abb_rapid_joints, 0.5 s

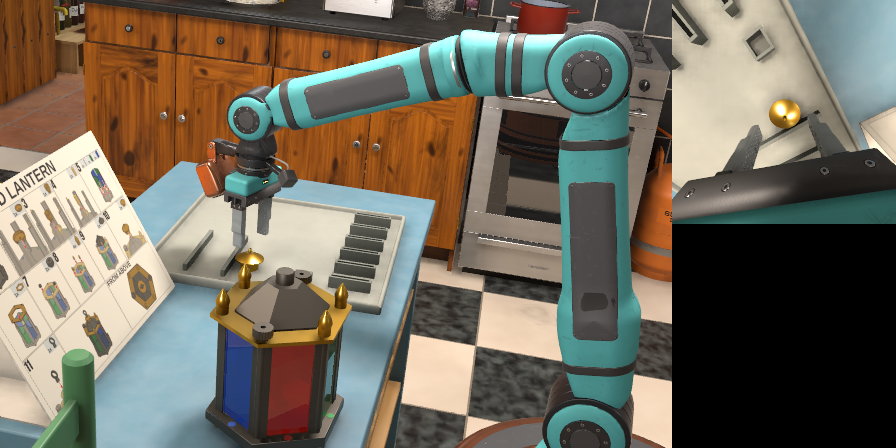R joints 31 6 106 0 68 10, 609 -324 75, 0 1 -100, 66 75 1, 64. Camera 789 1118 731, -21 -89 -39, -98 19 8
MoveAbsJ [30.7,6.2,106.0,0.4,67.8,10.2], vmax, fine, tool0;
g_MoveTo 64.4;

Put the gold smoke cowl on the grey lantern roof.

MoveAbsJ [30.5,6.2,106.2,0.3,67.4,10.5], vmax, fine, tool0;
